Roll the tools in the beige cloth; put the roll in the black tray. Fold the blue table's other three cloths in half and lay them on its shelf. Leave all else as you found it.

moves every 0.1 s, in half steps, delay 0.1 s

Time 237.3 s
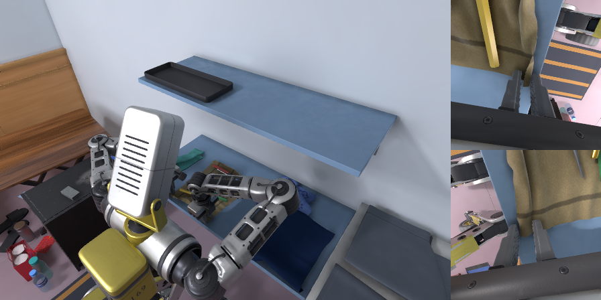C539 R475717415507599508565489575020e535646380 L434717448501600500435501424015e366669472

hold
hold
R500492500 L500494500
R500484500 L501486499500500500504
R500476500 L501480499
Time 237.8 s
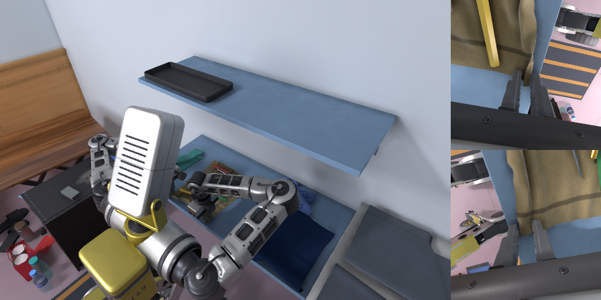C539 R475716416507599508565490575020e535646380 L434716448501600500435501424015e366669472

R503472503 L501476501499498501500
R512470513499496501500 L505476503499494501500
R521472527496494504500 L512478505500490500503
R531476542493490504500e506500492 L519480507500484500500
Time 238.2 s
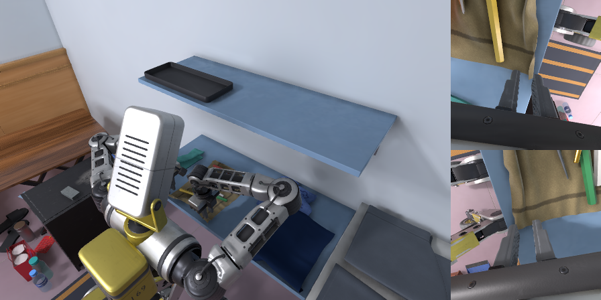C539 R477710418506600507564491577020e535644378 L435711449500600500437500422022e368667473

R539482553493488504500 L524484509500478503500
R539490553494488505500 L525492510499478501500e526492509
R535500549496488504500 L522498510500480500500e521492506
R534508547497488503500 L522504510500482500500e521496506
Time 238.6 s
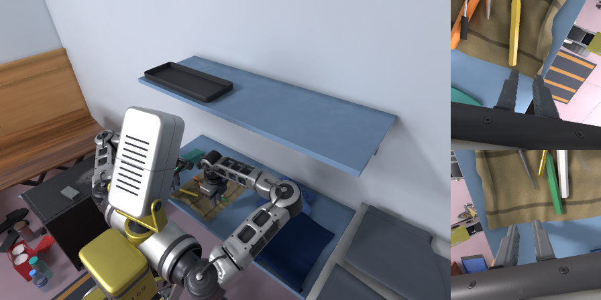C539 R485706429501600502557497582020e537645378 L440709451499600499450499414022e373666475

R533514546497488503500 L522506510500482500503
R526514538499490501500 L518506508500486500500
R517510525500494500500 L512504505500490500500
R509506513
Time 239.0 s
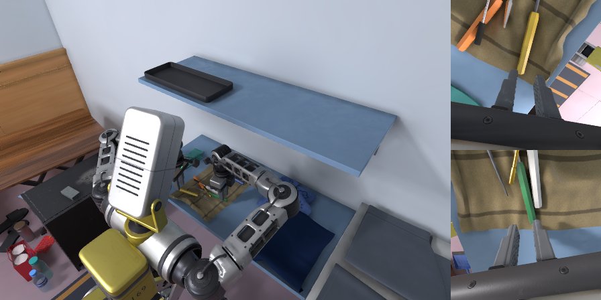C539 R491709438500600500550500587020e536650381 L445710453499600499460499408025e377666476

hold
L500502500
hold
L500500500
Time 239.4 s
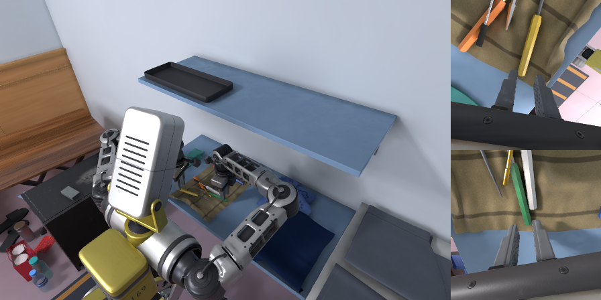C539 R492710439500600500550500587020e536650381 L445710453499600499462499408025e378666476

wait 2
R500506500 L503506503501502499500
R501514501 L504514504501506499500
R501522501 L504520504500506500500
R501524501 L504522504500504500500
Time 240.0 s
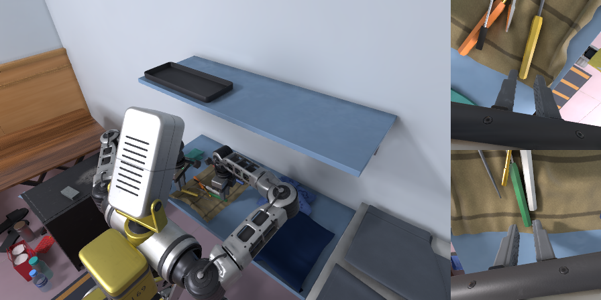C539 R492712439500600500550500587020e536651381 L446712453500600500459500409025e378666476

R501522501499500499500 L501522501
R500520500 L500518500501502499500
R500516500 L500514500
R500510500 L500512500
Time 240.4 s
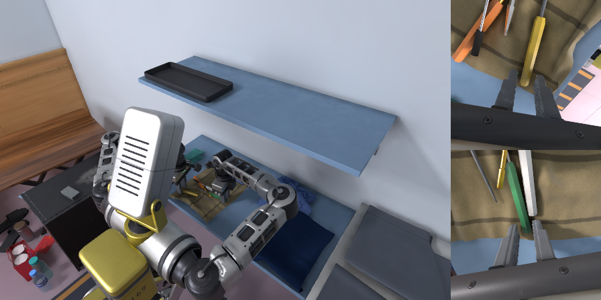C539 R492716439501600500550500587020e536654382 L446716454500600501457501410025e378668476

R499506501
hold
R500500500
hold
R500498500500500500479 L500500500500500500476
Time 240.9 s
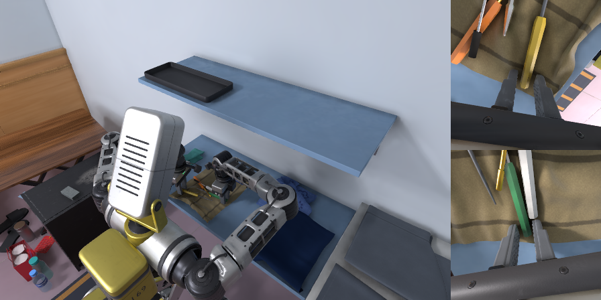C539 R492718439500600500550500587020e536654382 L446717454500600501457501410025e378669476

hold
R500500500
hold
hold
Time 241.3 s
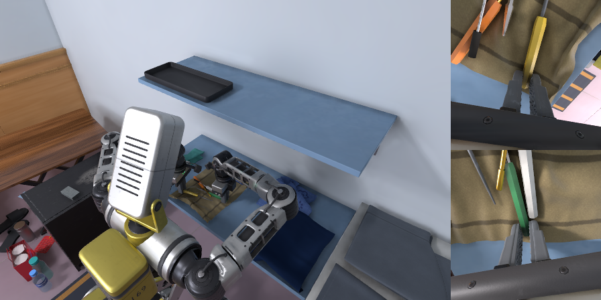C539 R492717439501600500550500587012e536654382 L446717454500600501457501410012e378669476

hold
R506500498 L500496500
R513498494501500501500 L500494500499500501500
R516498491 L501490501
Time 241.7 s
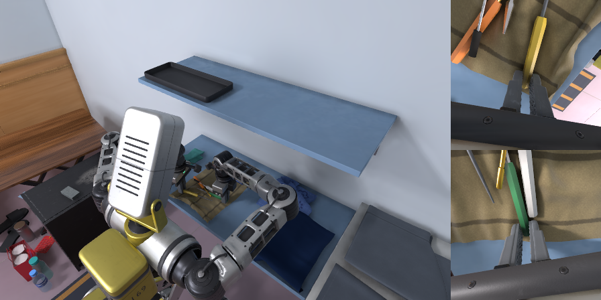C539 R493717439500600500550500587012e536654382 L446717454500600500457501410012e378669476

R518498490 L501486501
R521500487 L500484500
R523500487 L500484500500502500500
R523500487 L501484501500504500500
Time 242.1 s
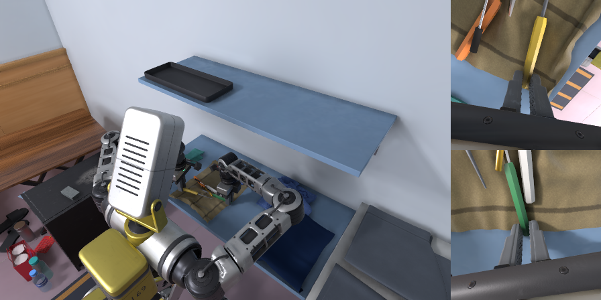C539 R497717436500600500550500587012e539654378 L446714454500600500457500410012e378668476

R525500486 L501482501500506500500
R524500484 L501482501
R524498484 L503484503500504500500
R525498486 L504486504500506500500
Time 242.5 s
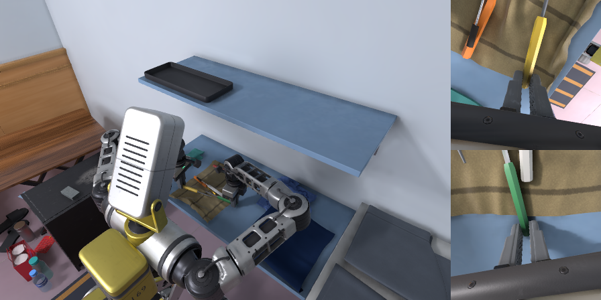C539 R503717433500600500550500587012e542655374 L446710454500600500454500411012e379666477

R524498484 L505486506500506500500
R524498484 L508488509500506500500
R523496487e510492481 L512488511500508500500
R520490493499502501500 L516490515500510500500
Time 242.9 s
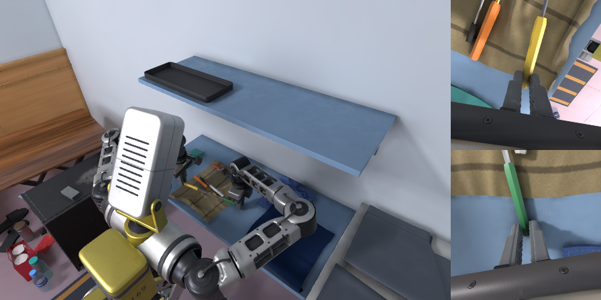C539 R508717430500600500550500587012e546655369 L448707456500600500450500414012e380665477

R517482498499504501500 L520492522500510500500
R518468505500506500500 L530494534500514500500
R518458511500510500500 L540496542500516500500
R517466517500512500500 L544498547501512499500
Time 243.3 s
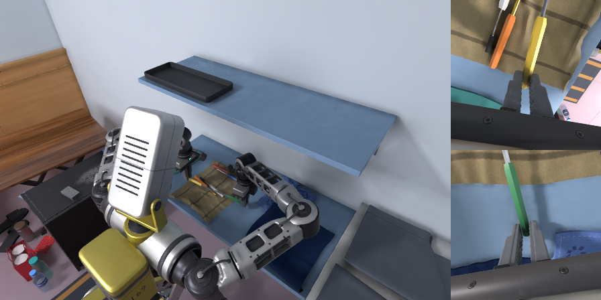C539 R512711430499600500553500585012e546652366 L454705462500600499441499419012e384665478

R514482525500510500500 L547500550501508499500
R502492541500510500500 L549502553500506500500e542494503
R491498556500512500500 L550504554500506500500e544494501
R482498564500512497500 L549506553e538498501
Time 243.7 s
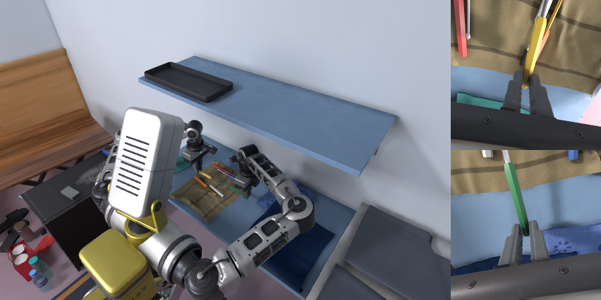C539 R514708437499600500560501580012e544651370 L464706473499600499436499423012e393665479

R478498565501510499500 L544510547501502499500
R478504557 L536514538
R479510543 L527516527
R481516536 L519520521
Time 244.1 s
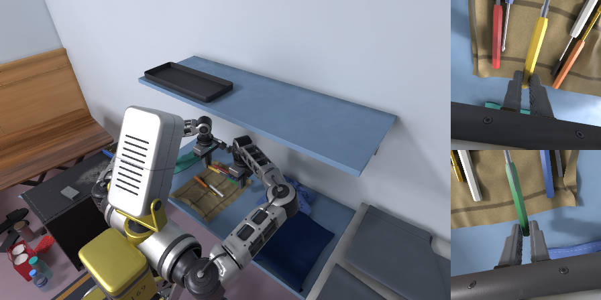C539 R509708450500600499565501576012e535651382 L473708483499600499435499424012e402665479

R482522532 L516524515501500499500
R486524523 L512522511
R491520514 L507516507
R495510507 L503510503
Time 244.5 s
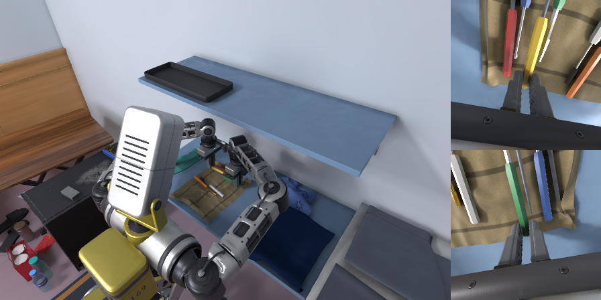C539 R506712456499600500565500576012e530654388 L476713486500600500435500424012e405667478

R499504501
hold
hold
R500504500 L500502500
R500508500500502500500 L500508500
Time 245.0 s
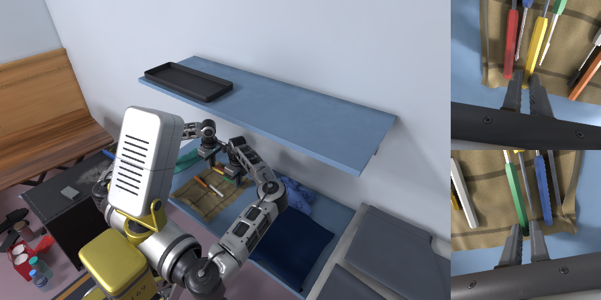C539 R505713457500600500565500576012e529655389 L476714486500600500435500424012e405667478

R501514501 L500512500
R500516500 L500514500
R500514500499500499500 L500514500
R500510500 L500510500
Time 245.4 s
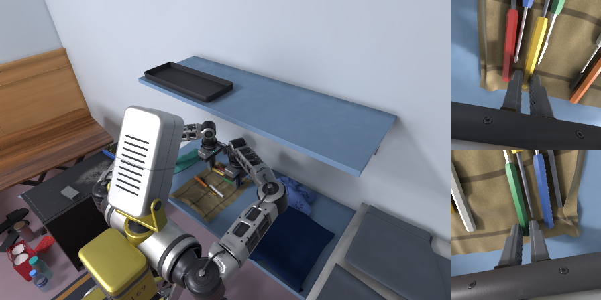C539 R506716457500600500565500576012e530656389 L477716486500600500435500424012e405669478

hold
R500504500 L501502499
hold
hold
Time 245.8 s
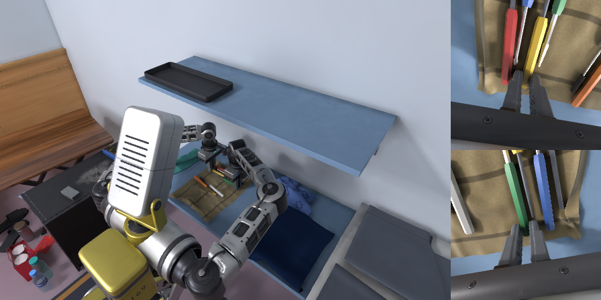C539 R506717457500600500565500576012e529657389 L477717486500600500435500424012e405669478

R500502500500500500510 L500500500500500500510
R500502500500500500506 L500500500500500500505
hold
hold
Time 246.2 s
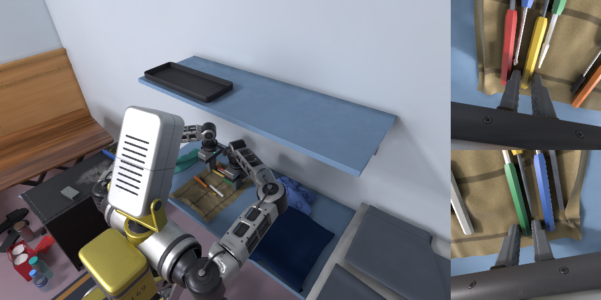C539 R506718457500600500565500576018e530657389 L477717486500600500435500424017e405669478

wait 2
R500488500 L500488500
R499476499 L499476499
R497470497 L496472498500502500500
R492472494500502500503 L490472495500504500503
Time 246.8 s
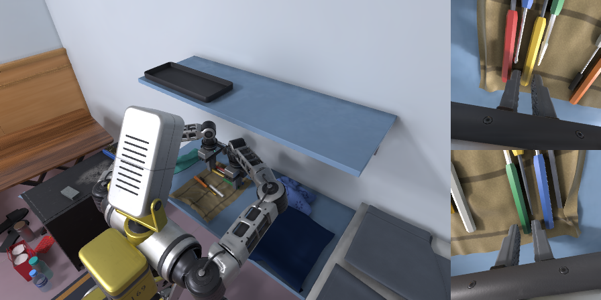C539 R505715457500600500565500576018e529656389 L477715486500600500435500424017e405668478

R477476486500506500500 L475476484500506500500
R463482476500508500500 L459482472500508500500
R456490472500510500500 L454492466500508500500
R456500472500510500500 L457500466499508501500e455496500
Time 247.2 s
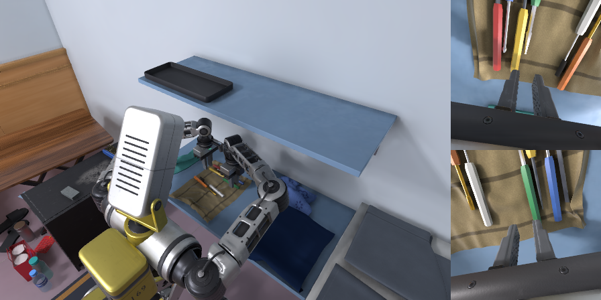C539 R501710454500600500568500573021e530652388 L471710482500600500432500427020e400667479

R458506473500508500500 L458506468499510501500
R462510475500508500500 L461510471500510500500
R474514483500506500500 L472514477
R485516489 L484516488499502501500
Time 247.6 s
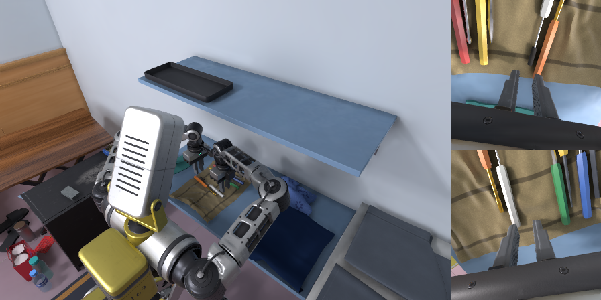C539 R491711448500600501573499568021e530651387 L462711475500600500427500432020e391667479

R492522494e497500503 L492522494
R497526497e498506504 L496526496
R499522499 L499522499
R499516499 L500516500
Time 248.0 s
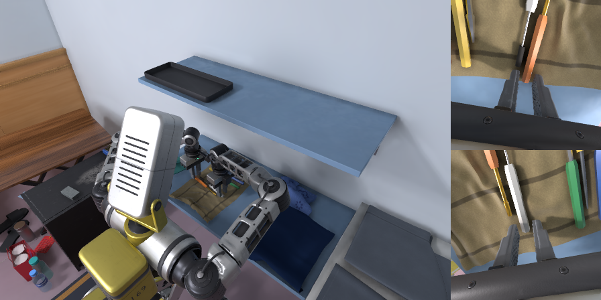C539 R489715446500600500574499567021e530652387 L459715473500600500426500433020e388669478

R500508500
hold
L500500500
hold
R500500500500502500479 L500500500500500500480
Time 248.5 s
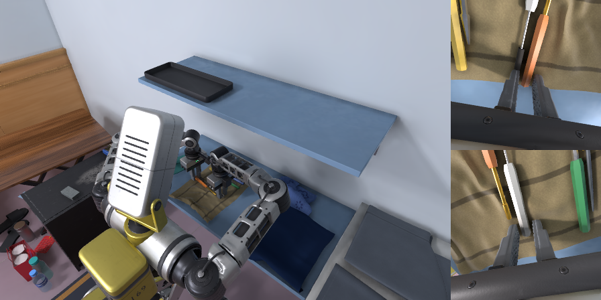C539 R489717446500600500574500567021e530653387 L459717473500600500426499433020e388670478

hold
hold
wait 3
R500498500 L500492500
R501496499499498501500 L501484499
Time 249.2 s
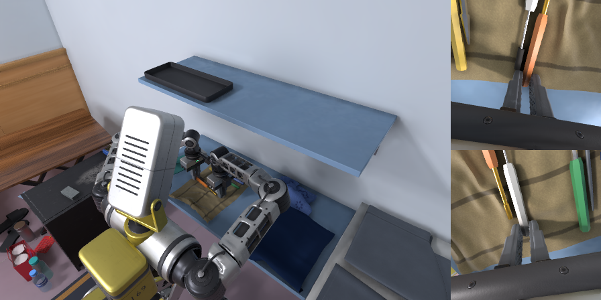C539 R489717446500600500574500567012e530653387 L459717473500600500426499433012e388670478

R503494497 L503478497501500499500
R507494496499498499500 L507476499501498499500
R512494495499494499500 L514476504500496500500
R516496494500492500500 L521480508500492500500
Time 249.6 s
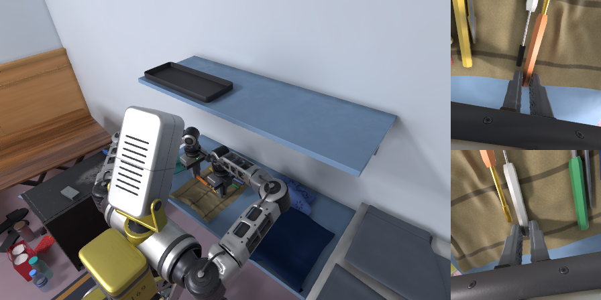C539 R490716445500600500573500568012e531653387 L460713473500600500426500432012e389668478

R519496497500492500500 L526488514500490500500
R518498503500492500500 L529494517500492500500
R518498508500490500500 L530500522500492500500
R518500511500490500500 L530504525500490500500
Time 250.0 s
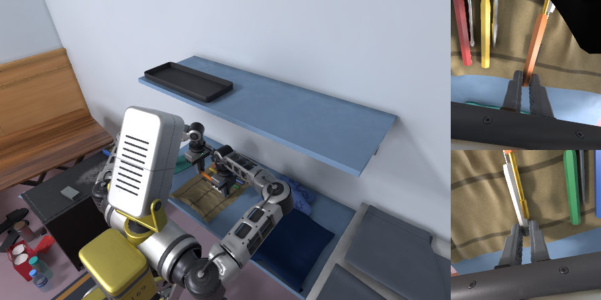C539 R494715445500600499569500572012e533653385 L466710476500600500431500428012e394667479

R518500514500494500500 L524506521
R517500517 L518508514501496499500
R517498519500498500500 L511510509
R517498519 L505514506
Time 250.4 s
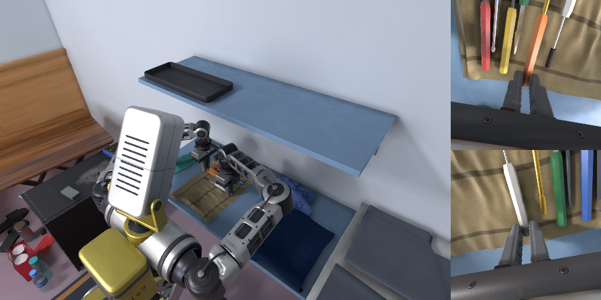C539 R498715448500600499565500576012e532654386 L471711480500600500435500424012e400667479

R515500516 L503512503
R511500512 L503508503
L501504501
L500502500
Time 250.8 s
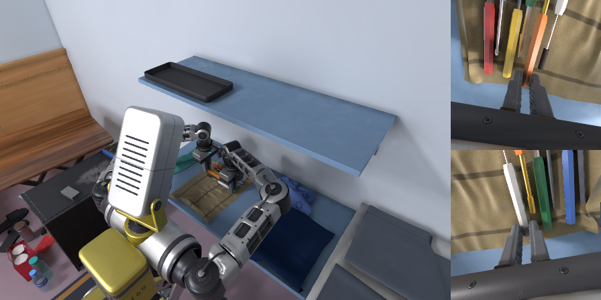C539 R501715452500600499565501576012e531655387 L472713481500600500435500424012e400668479

hold
hold
R501504501 L500506500
R501508501503502500500 L500514500499500501500
R500510500 L500516500
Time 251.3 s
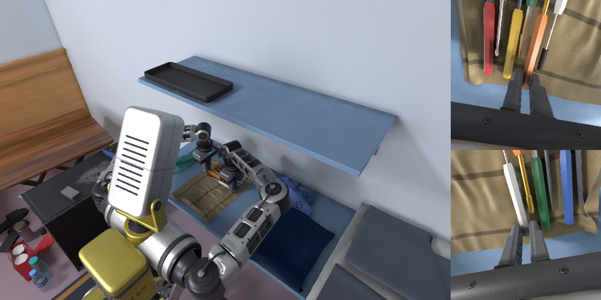C539 R501715452500600499565500576012e531655387 L472714481500600500435501424012e400669479

R500510500 L500514500e499498501
L500510500
hold
hold
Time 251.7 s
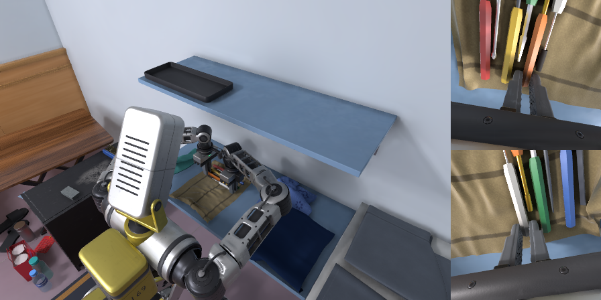C539 R501717452500600500565500576012e532656387 L472717481500600500435500424012e400669479

R500500500500500500510 L500500500500500500510
R500500500500500500505 L500500500500500500505
hold
hold
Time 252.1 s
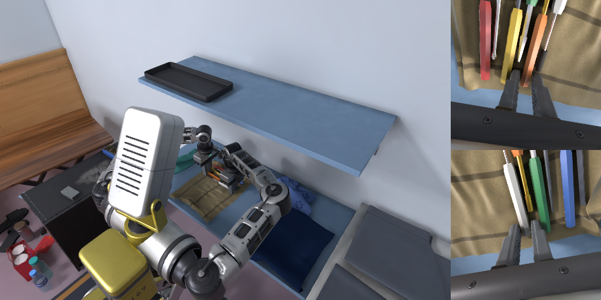C539 R501717452500600500565500576017e532656387 L472717481500600500435500424017e400669479

hold
hold
R500488500 L500488500
R500476500 L500476500
R503472500 L501470501
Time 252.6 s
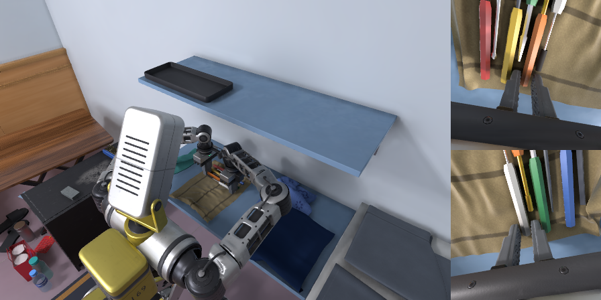C539 R501716452500600500565500576017e532655387 L472716481500600500435500424017e400669479

R508472506499500501503 L504472507500500500503
R523474520 L513476518
R533480532 L521480530
R539488538 L527486537
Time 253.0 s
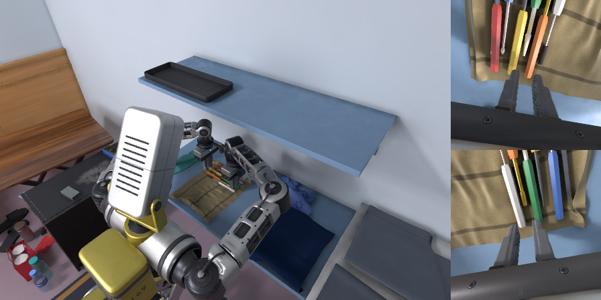C539 R504710454500600500565500576020e531653387 L473710483500600500435500424020e402666479

R539494538501500499503 L529494539
R540500539 L531500542
R540504539 L531502542501500499503
R533506535 L526504536
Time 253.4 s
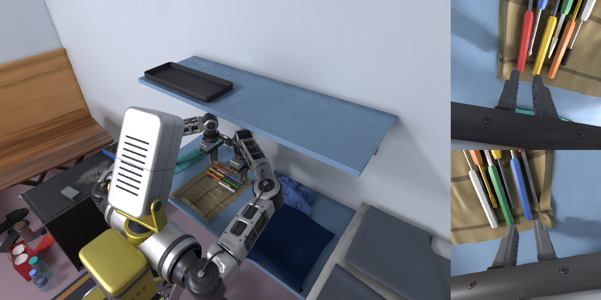C539 R512708462500600500565500576023e526655391 L480708492500600499435499424020e410665478

R524504524 L520504525
R513502512 L510504515
R504500504
L500500500
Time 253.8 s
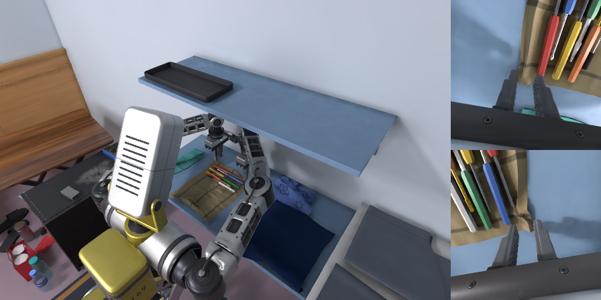C539 R518709468500600500565500576023e520657396 L484709498500600500435500424023e416665476

hold
hold
hold
R499508501 L503508500
R499518501497500500500 L504518499
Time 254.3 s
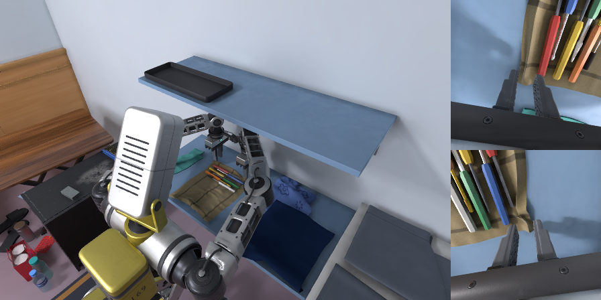C539 R518709468500600501565500576023e520657396 L484709498500600500435500424023e416665476

R497526503 L504526499
R496526501 L504526499
R497524500 L504524499
R500520500 L501520499
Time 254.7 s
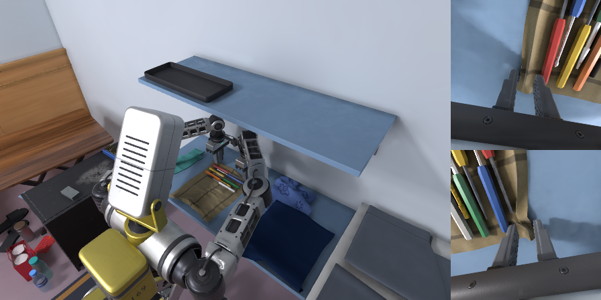C539 R517715468500600499565501576023e519660397 L485715497500600500435500424023e416668476

R500516500 L500516500e499502501
R500512500 L500512500e499498501
hold
hold
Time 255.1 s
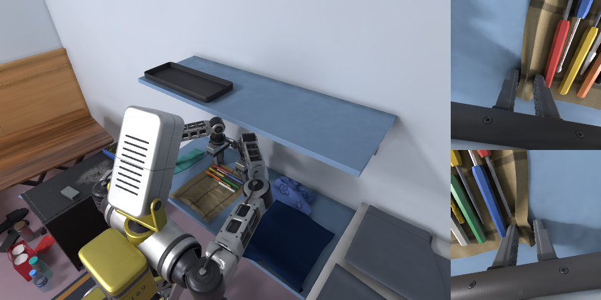C539 R517718468500600499565501576023e520661397 L485718497500600500435500424023e416668476

hold
hold
R500500500500500500490 L500500500500500500477
R500500500500500500490
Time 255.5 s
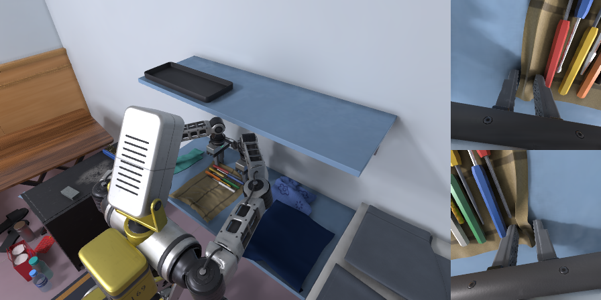C539 R517718468500600499565501576020e520661397 L485718497500600500435500424023e416668476

R500500500500500500494
R500500500500500500494
hold
hold
